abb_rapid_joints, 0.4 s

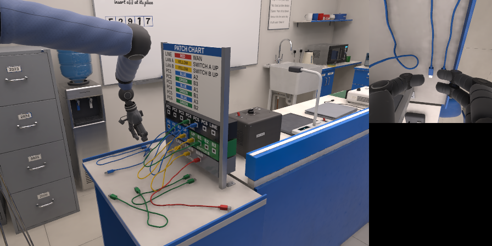R joints 81 -5 -114 71 -66 -14 80, 798 198 877, 21 -7 -97, 5 100 -6, 24, tips 0 -24 159, 15 22 160, -15 23 160. Torso joints 906. Base. Camera 182 -1051 1464, 55 76 -34, 80 -59 -2
MoveAbsJ [81.1,-4.8,-113.8,70.7,-66.4,-14.3,79.7], vmax, fine, tool0;
g_MoveTo 23.9;
Set_thumb [0.0,-23.9,159.0];
Set_index [15.2,22.5,160.0];
Set_middle [-15.2,22.6,160.3];
Set_torso [905.9];
Set_base [0.0,0.0,0.0];

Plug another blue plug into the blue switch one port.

MoveAbsJ [80.4,-4.9,-114.3,70.2,-65.6,-15.1,79.2], vmax, fine, tool0;
g_MoveTo 24.3;
Set_thumb [0.0,-24.2,159.1];
Set_index [15.2,22.9,160.7];
Set_middle [-15.2,22.9,160.4];
